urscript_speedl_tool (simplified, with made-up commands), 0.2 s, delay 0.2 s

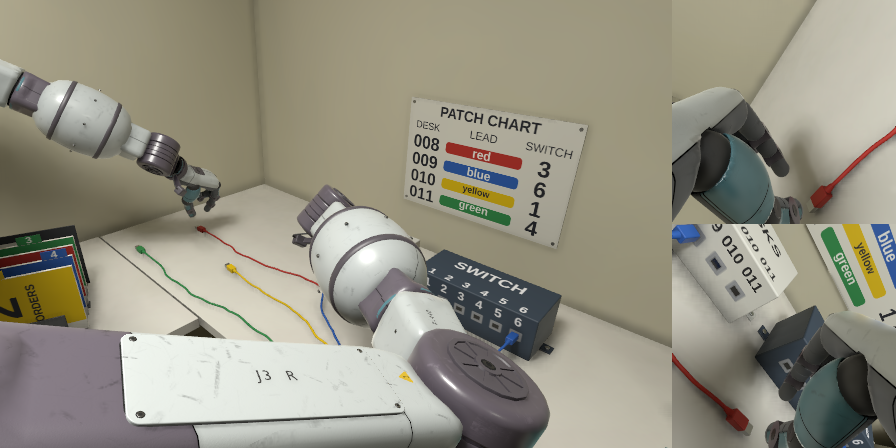R 127 529 754, 37 90 -22, 61 -6 79, 13, tips 21 35 153, 23 82 155, 9 54 93. L -387 533 1182, -27 91 32, -70 5 -72, 13, tips 21 -34 153, 23 -82 155, 9 -54 93. Base. Camera 611, 0 44 90, 100 -1 0

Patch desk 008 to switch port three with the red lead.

right: speedl(in_tool([0.055, -0.008, 0.091, -0.01, 0.00, -0.02]), a=5)
right: rq_move(227)
right: set_thumb([0.000, 0.000, 0.000])
right: set_index([0.000, 0.000, 0.000])
right: set_middle([0.000, 0.000, 0.000])
left: speedl(in_tool([0.032, -0.001, 0.091, 0.02, -0.02, -0.04]), a=5)
left: rq_move(227)
left: set_thumb([0.000, 0.000, 0.000])
left: set_index([0.000, 0.000, 0.000])
left: set_middle([0.000, 0.000, 0.000])
set_base([0.000, 0.000, 0.00])
